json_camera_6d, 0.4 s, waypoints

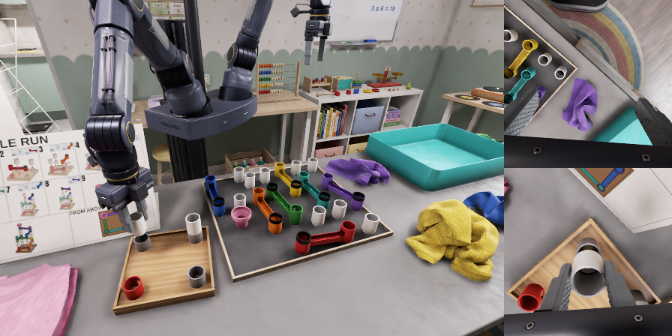R -275 126 611, 0 87 50, 40 -45 80, 35. L 222 -386 913, -1 87 50, 56 -41 72, 110. Base. Camera 1298, 1 -87 -50
{"right": {"position": [-0.275, 0.126, 0.611], "rotation": [-0.918, -0.199, 0.344, 0.397, -0.454, 0.798], "gripper": 0.035}, "left": {"position": [0.222, -0.386, 0.913], "rotation": [-0.830, -0.283, 0.480, 0.557, -0.412, 0.721], "gripper": 0.110}, "base": [0.000, 0.000, 0.000]}

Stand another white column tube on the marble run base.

{"right": {"position": [-0.274, 0.145, 0.622], "rotation": [-0.915, -0.204, 0.348, 0.403, -0.451, 0.796], "gripper": 0.030}, "left": {"position": [0.222, -0.386, 0.913], "rotation": [-0.830, -0.284, 0.479, 0.557, -0.411, 0.721], "gripper": 0.110}, "base": [0.000, 0.000, 0.000]}
